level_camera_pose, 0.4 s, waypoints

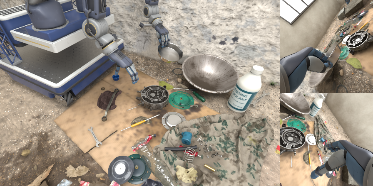R -67 400 545, 0 100 0, 87 0 -49, 81, tips 13 -10 103, 18 89 104, 3 90 105, -11 90 102. L 124 430 882, 13 96 -25, -47 28 84, 0, tips 14 -35 104, 18 -45 106, 4 -43 105, -10 -48 101. Camera 657, -2 68 74, 100 2 0
R483600386500600500587500451081t500500500i500500500m500500500r500500500 L531607471513596475453528584000t500500500i500500500m500500500r500500500

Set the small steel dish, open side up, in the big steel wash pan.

L571609459514598486430520569000t504465477i497528484m501513492r500504498
